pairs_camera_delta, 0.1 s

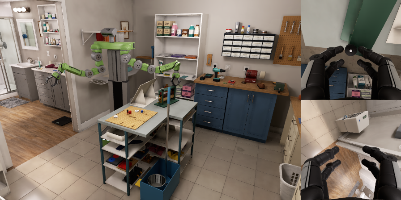R -1142 -183 2250, -56 81 -16, -55 -51 -66, 53, tips 19 -34 146, 18 35 146, -18 35 146, -18 -34 146. L 312 -192 2466, -1 94 35, -91 -16 38, 33, tips 19 24 147, 18 -25 147, -18 -24 146, -18 24 147. Base. Camera 896, 1 -94 -35

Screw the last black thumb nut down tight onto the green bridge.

R: position x=+0 y=+0 z=+0 grip=+1 thumb thumb_x=+0 thumb_y=+0 thumb_z=+0 index index_x=+0 index_y=+0 index_z=+0 middle middle_x=+0 middle_y=+0 middle_z=+0 ring ring_x=+0 ring_y=+0 ring_z=+0 | L: position x=-9 y=-1 z=+2 rotation rx=+0.3 ry=-28.6 rz=-10.7 thumb thumb_x=+0 thumb_y=+0 thumb_z=+0 index index_x=+0 index_y=+0 index_z=+0 middle middle_x=+0 middle_y=+0 middle_z=+0 ring ring_x=+0 ring_y=+0 ring_z=+0 | base forward=+0 left=+0 turn_left=+0.0
